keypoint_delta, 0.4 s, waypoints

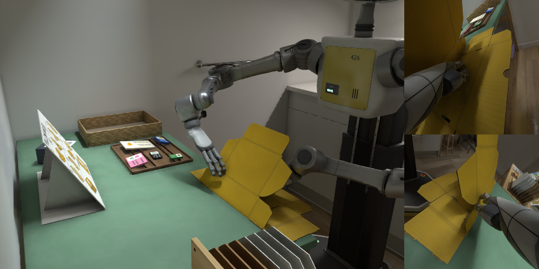R 0 531 1185, -9 99 11, 62 14 -77, 41, tips 30 105 101, 28 157 100, 5 166 110, -19 156 105. L 227 618 1043, -9 100 3, 95 10 -30, 39, tips 31 -107 98, 29 -156 104, 4 -167 108, -19 -155 106. Base. Camera 1396, 0 33 95, 100 0 0

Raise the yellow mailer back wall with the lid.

R527520503490491514484500523t500500500i504497505m500501499 L496511501521498494508505498t497513514i500500500m502510510r501501502 B500501500
